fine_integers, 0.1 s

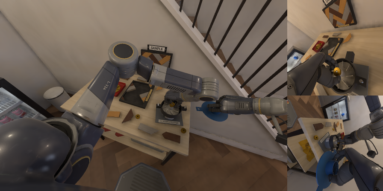R 497 -224 157, 56 13 -82, -22 98 0, 45, tips 15 15 124, 23 75 125, 6 75 126, -10 43 56, -22 42 51. L 484 -10 119, 0 0 -100, -55 -84 0, 25, tips 15 -25 124, 24 -66 125, 6 -65 126, -10 -41 66, -21 -39 59. Base. Head 20 47. Camera 109 26 556, 64 24 -73, 34 -94 0
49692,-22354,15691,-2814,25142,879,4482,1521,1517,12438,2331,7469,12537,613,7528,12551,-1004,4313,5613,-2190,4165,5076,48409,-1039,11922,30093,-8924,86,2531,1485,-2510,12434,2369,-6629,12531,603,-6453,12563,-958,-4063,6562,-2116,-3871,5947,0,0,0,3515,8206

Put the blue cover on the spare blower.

49658,-22370,15698,-2814,25135,880,3010,1658,3814,11998,2296,6357,12330,665,6417,12249,-1021,4296,5600,-2116,4083,5144,48284,-1123,11864,29496,-10746,63,755,1585,-4210,12034,2269,-5929,12331,603,-5953,12263,-958,-4063,6262,-2016,-3871,5647,1,-1,0,3497,8208
